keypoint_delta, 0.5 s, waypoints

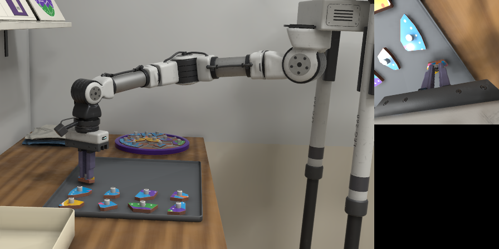R -256 411 1289, 0 100 0, -89 0 45, 12. Base. Camera 1184, 1 20 98, 100 -4 0

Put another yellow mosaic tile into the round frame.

R524464565492500509509500491
